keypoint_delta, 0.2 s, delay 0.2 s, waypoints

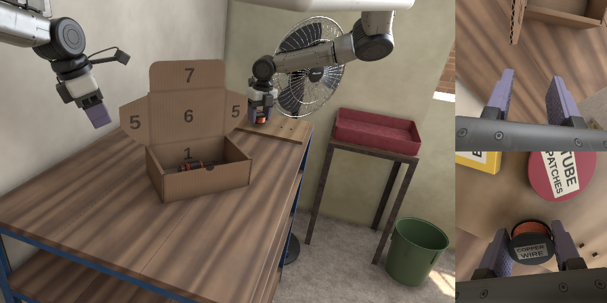R 145 446 1105, 0 100 0, 88 0 47, 49. L -258 304 692, 31 94 15, 44 0 -90, 43. Base. Camera 1329, 4 47 88, 100 -8 0

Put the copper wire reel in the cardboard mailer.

R502468492501499502493500498 L500500500 B500500500
